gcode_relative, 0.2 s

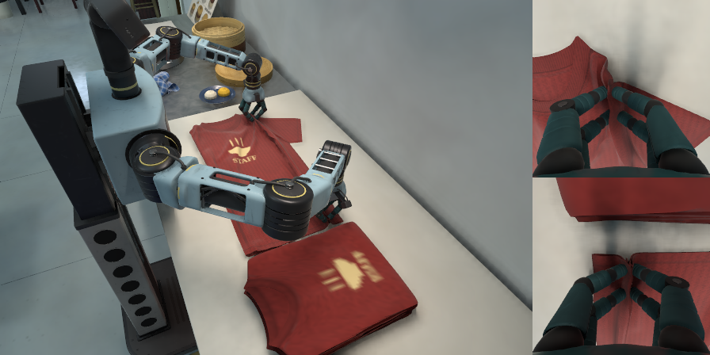R 499 -250 807, 0 0 -100, -100 0 0, 1, tips 18 1 127, 19 18 129, -19 17 128, -19 0 126. L 500 326 806, 0 0 -100, 100 -1 0, 1, tips 18 -5 127, 19 -22 129, -19 -16 128, -19 1 125. Base. Camera 63 -820 1595, 29 68 -68, 92 -40 -1

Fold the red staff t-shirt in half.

T1 G91 G1 X-17.3 Y-0.7 Z18.7 A0.2 B0.0 C-0.2 S0.0
T2 G91 G1 X-17.1 Y0.8 Z18.5 A0.0 B0.0 C0.0 S0.0
